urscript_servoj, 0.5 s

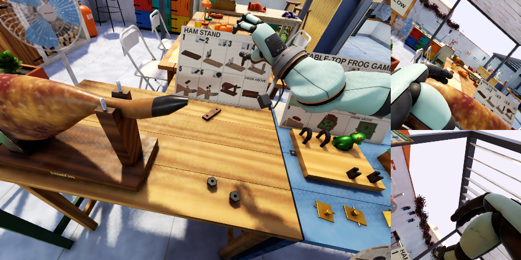R joints 27 111 -9 131 -8 -43 118, 554 -292 341, 92 3 -38, 35 36 86, 44, tips 13 12 104, 18 67 105, 3 70 105. L joints 85 97 -82 90 -141 -55 -8, 570 306 287, -6 -100 -6, -100 7 -6, 81, tips 12 18 99, 18 -97 100, 4 -98 101. Torso joints 162. Base. Head -21 34. Camera 197 -31 475, 62 -30 -72, -35 -93 8
servoj([0.4680, 1.9383, -0.1551, 2.2922, -0.1358, -0.7525, 2.0656]) # right
rq_move(117) # right
set_thumb([0.013, 0.012, 0.104]) # right
set_index([0.018, 0.067, 0.105]) # right
set_middle([0.003, 0.070, 0.105]) # right
servoj([1.4842, 1.6891, -1.4278, 1.5701, -2.4531, -0.9531, -0.1341]) # left
rq_move(0) # left
set_thumb([0.012, 0.018, 0.099]) # left
set_index([0.018, -0.097, 0.100]) # left
set_middle([0.004, -0.098, 0.101]) # left
set_torso([0.162])
set_base([0.000, 0.000, 0.0000])
set_head([-0.3667, 0.5922])

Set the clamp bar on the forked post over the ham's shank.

servoj([1.0398, 1.6597, -0.7189, 2.0678, 0.8049, -0.6205, 0.9954]) # right
rq_move(116) # right
set_thumb([0.013, 0.011, 0.104]) # right
set_middle([0.003, 0.067, 0.105]) # right
servoj([1.4863, 1.6918, -1.4268, 1.5725, -2.4538, -0.9526, -0.1322]) # left
set_index([0.018, -0.098, 0.099]) # left
set_middle([0.003, -0.098, 0.101]) # left
set_head([-0.3676, 0.5942])
